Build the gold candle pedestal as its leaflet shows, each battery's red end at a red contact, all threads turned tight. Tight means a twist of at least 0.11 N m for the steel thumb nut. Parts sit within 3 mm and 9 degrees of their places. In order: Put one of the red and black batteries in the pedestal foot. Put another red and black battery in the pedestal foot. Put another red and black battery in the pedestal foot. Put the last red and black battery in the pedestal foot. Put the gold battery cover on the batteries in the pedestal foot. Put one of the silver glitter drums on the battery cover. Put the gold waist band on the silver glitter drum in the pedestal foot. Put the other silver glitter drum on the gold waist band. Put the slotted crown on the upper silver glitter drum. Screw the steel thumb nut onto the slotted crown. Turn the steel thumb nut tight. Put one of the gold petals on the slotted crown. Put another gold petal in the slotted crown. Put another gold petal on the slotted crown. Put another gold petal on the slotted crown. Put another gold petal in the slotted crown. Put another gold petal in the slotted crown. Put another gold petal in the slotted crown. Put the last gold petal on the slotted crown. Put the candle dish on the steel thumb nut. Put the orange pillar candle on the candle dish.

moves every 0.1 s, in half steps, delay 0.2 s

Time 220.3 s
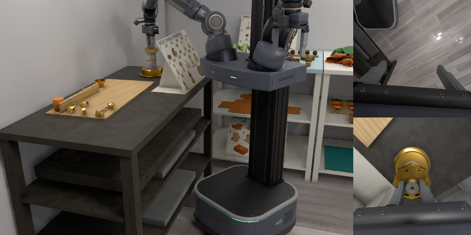C521 R460604818500600500441500580039e477513749 L594567578500600500554500416110e627482644

R502492501
R502482499
R496468493501494502500
R486460481501486502500
R473462464501474504500
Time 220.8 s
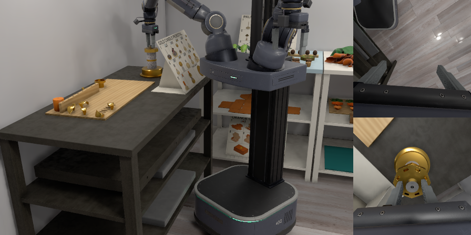C521 R460602818500600500440500580039e478511748 L594567578500600500554500416110e627482644

R457472446502462506500e519476461
R445492429504450507500e515482454
R435510415506444507503
R429524409506440507500
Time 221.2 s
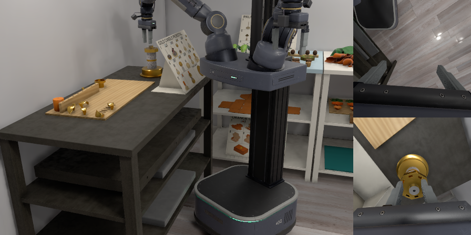C521 R454595811497600501427497569039e481507743 L594567578500600500554500416110e627482644

R427532409506440507500
R427534409508440506500
R426534407508440506500e496514457
R426532405511440507500e493520456
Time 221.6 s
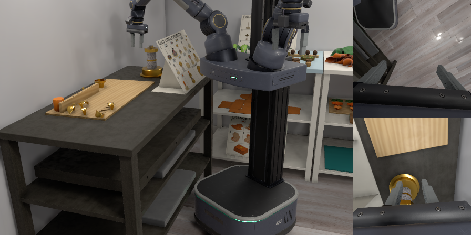C521 R439600793492600503406491533042e483505734 L594567578500600500554500416110e627482644

R426534405511442507500e492522461
R426532407510442505500e489526464
R429532411512442505500
R429534409512442505500
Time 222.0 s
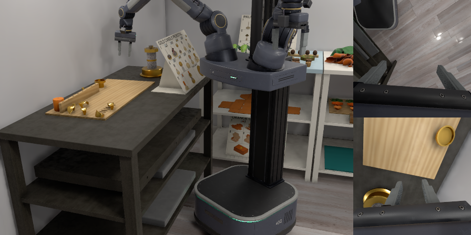C521 R423607773486599506402486489042e482509725 L594567578500600500554500416110e627482644

R426534407514442504500
R426532407514442504500
R427532409514442506500
R427534409516442506500e481560466
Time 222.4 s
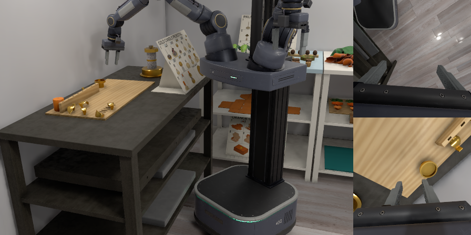C521 R408614754481598508415487449042e478517718 L594567578500600500554500416110e627482644

R430536413518444503500e479570467
R438538420516450504500e480568475
R450532440511458503500e483558486
R464524458509470502500e489546491
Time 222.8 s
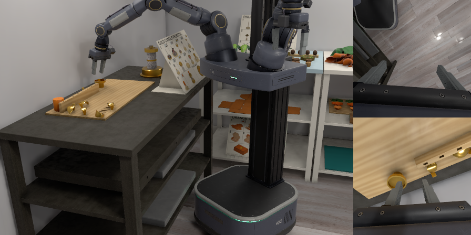C521 R392622734475596510444494417042e474529711 L594567578500600500554500416110e627482644

R477516473507480502500e490532495
R490510486
hold
hold
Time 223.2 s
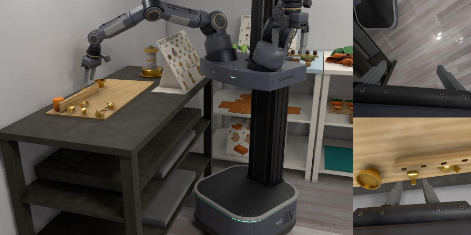C521 R384628724471595511465500406042e472539709 L594567578500600500554500416110e627482644

hold
R501502504
R502510506500498500500
R502528508
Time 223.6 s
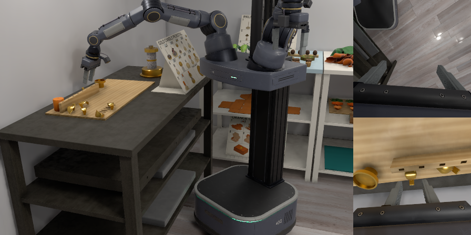C521 R383628724471595511466500406042e471540709 L594567578500600500554500416110e627482644

R501542504
R501540502
R501532502
R501516502
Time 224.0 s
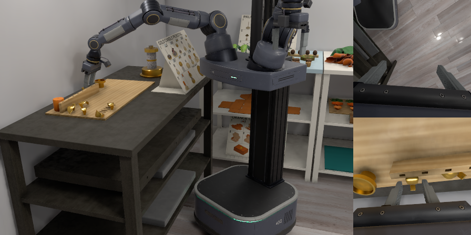C521 R383636725471595510467500406042e470544709 L594567578500600500554500416110e627482644

hold
hold
R502498501500500500483
hold
hold
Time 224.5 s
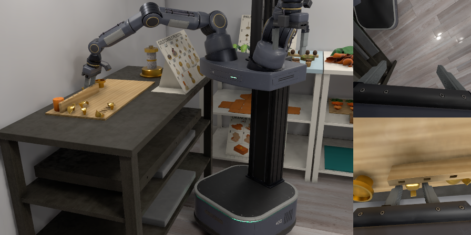C521 R383638725471595510467500406042e469546710 L594567578500600500554500416110e627482644

hold
hold
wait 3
R502490501
R502478501
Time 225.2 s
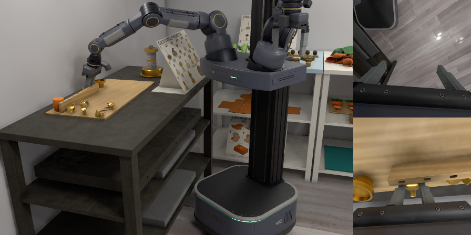C521 R383638725471595510467500406030e469546710 L594567578500600500554500416110e627482644

R501456502501506502500
R501436504501516504500
R508420514502528506500
R520412525504538507500
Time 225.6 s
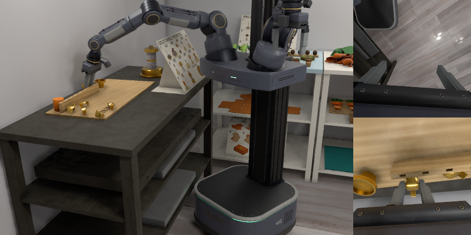C521 R383632725470595511464500407030e470543709 L594567578500600500554500416110e627482644

R535418546507546510500
R549430565509552510500e538464461
R565446585509556510500e537472462
R576456598511558509500e534478467
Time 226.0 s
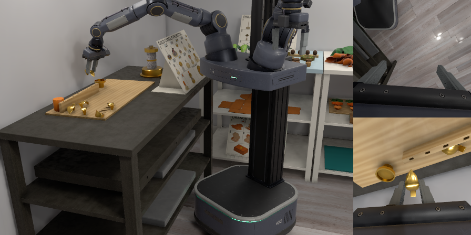C521 R388615732469592523439500421030e476532704 L594567578500600500554500416110e627482644

R582462605511558509500e527486473
R584464606512558507500e518498478
R584464604514558504500e509506483
R586464606515558502500e502512487
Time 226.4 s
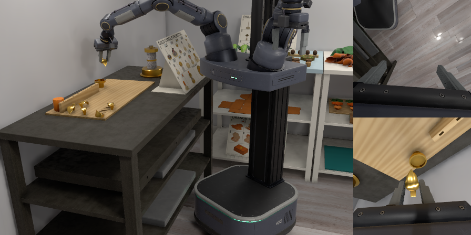C521 R404606751476588541412499452030e483527697 L594567578500600500554500416110e627482644

R585464602513556502500e494516495
R585466602515556502500
R587466601515556500500
R586470599514558498500
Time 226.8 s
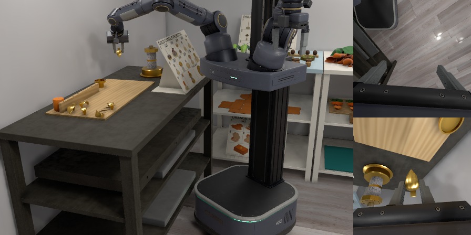C521 R421599773495583555400499491030e485528695 L594567578500600500554500416110e627482644

R586484597513558496500
R582502592513556494500
R571520577511550495500
R564528566511544495500e458554542
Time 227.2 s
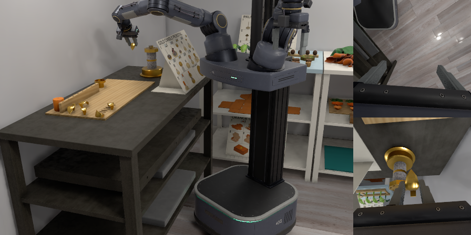C521 R439594793520577560405500532030e479532700 L594567578500600500554500416110e627482644

R545528547507530496500e468548533
R528520529503518497500
R515510514502510499500
hold
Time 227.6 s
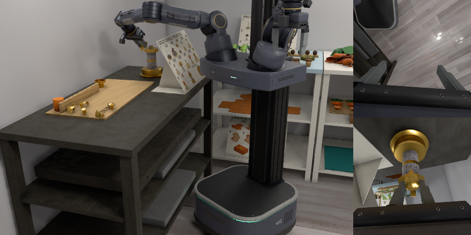C521 R450600805539573557418500557030e471542708 L594567578500600500554500416110e627482644

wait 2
R502500499
R502502499
R500504500501500498500
R500506500
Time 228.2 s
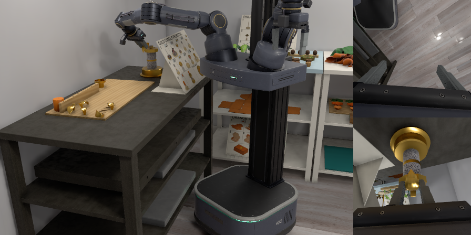C521 R451601806541572556419500559030e470544709 L594567578500600500554500416110e627482644

R502508499501500498500
R502508499
R501508502
R501510502
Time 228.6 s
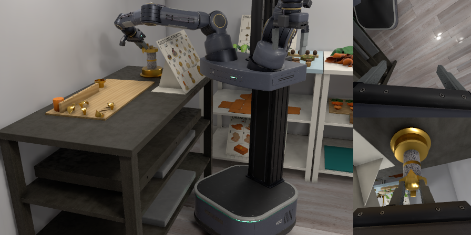C521 R451602806542571556419501559030e470545709 L594567578500600500554500416110e627482644

R502512501
R503512503
R503512503500502500500
hold
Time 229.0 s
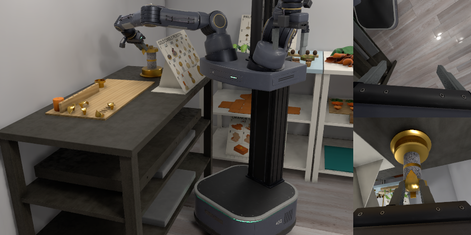C521 R451604805542571557419501559030e469547709 L594567578500600500554500416110e627482644

R505504503
R505502503
R505502503500500500500
hold
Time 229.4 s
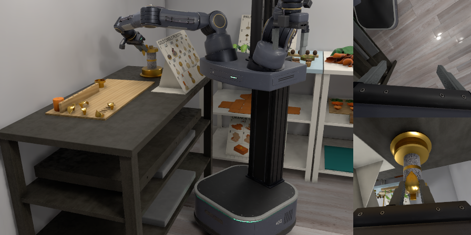C521 R451606805543571557420501560030e469548709 L594567578500600500554500416110e627482644

R505496503
R503488503
R503480503
R500478500
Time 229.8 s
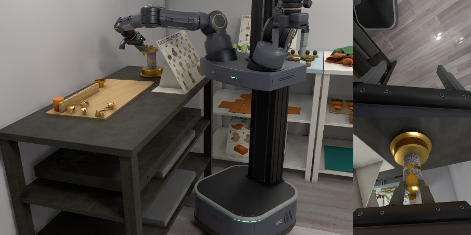C521 R451605805542571557420501559030e469547709 L594567578500600500554500416110e627482644

R499480498
hold
hold
hold
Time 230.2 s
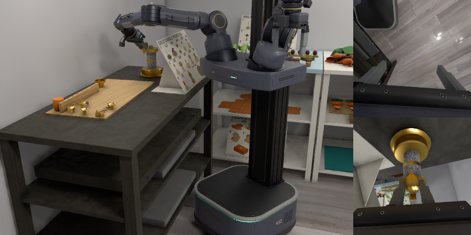C521 R451602806543571557420501560030e470545709 L594567578500600500554500416110e627482644

hold
R502488501
R502476501498500501500
R502472501493500506500
R502476499486500510500
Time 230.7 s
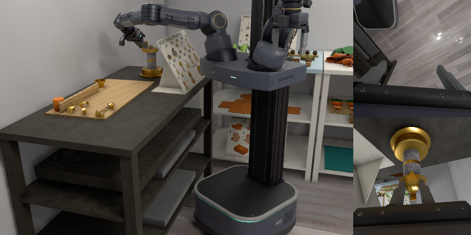C521 R451599806543571556420501560030e470544709 L594567578500600500554500416110e627482644

R502488499477500515500
R502500499472498519500
R502510501475498520500
R502516499480500517500
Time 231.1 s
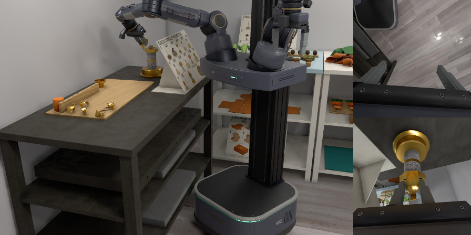C521 R451597805535582546419501559030e471533714 L594567578500600500554500416110e627482644

R502518499
R500516500
R500510500498500501500
Re498508499
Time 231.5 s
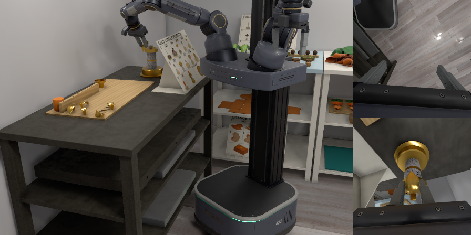C521 R451600805529588538419501559030e472528717 L594567578500600500554500416110e627482644

hold
hold
hold
R502502499
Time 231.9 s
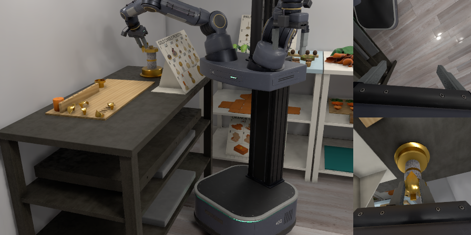C521 R450601805528588538419501559030e471530717 L594567578500600500554500416110e627482644

R502506499
R502510499498498501500
R502510501
R502510501
R502510501
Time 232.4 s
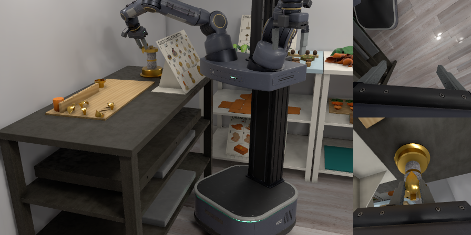C521 R450602805528589537419501558030e471530717 L594567578500600500554500416110e627482644

R501512502
R500510500
R502508499
R502506499
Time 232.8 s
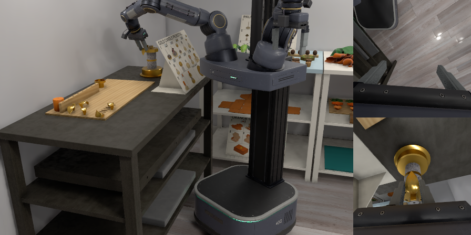C521 R450605805528589537419501558030e471531718 L594567578500600500554500416110e627482644

hold
hold
hold
R502498499499500502510
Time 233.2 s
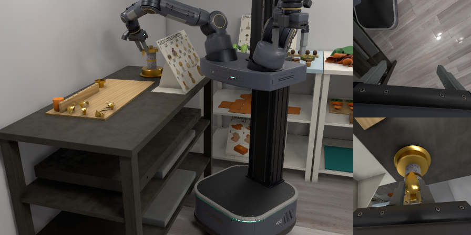C521 R450606805528589537419501558030e470532718 L594567578500600500554500416110e627482644

R502498499498500501509
R502498499500500500500
hold
R502496501
R502490501
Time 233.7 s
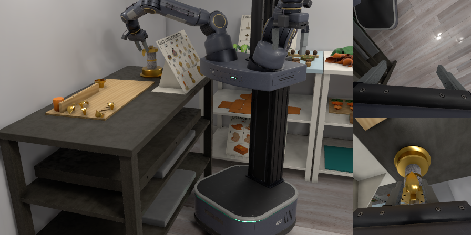C521 R450606805528589537419501558040e471531718 L594567578500600500554500416110e627482644

R498482501499496498500
R488478493497488497500
R472480483496478493500
R450492471493464490500
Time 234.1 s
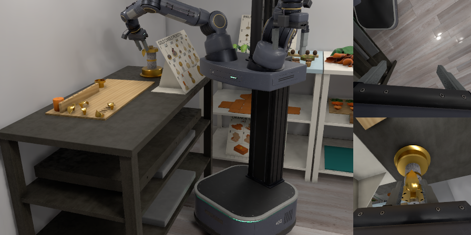C521 R450604805528589537418501558039e471531718 L594567578500600500554500416110e627482644

R430504461491448484476
R415518453487436479500
R402530444488426474500e487530500
R397534443488424472500e483540505
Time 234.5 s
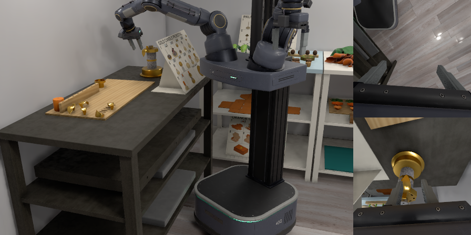C521 R438603798524588540405513530039e472530717 L594567578500600500554500416110e627482644

R397536443489424472500e481542512
R400536445489424472500e477548520
R405538447491428471500
R417536454492436475500
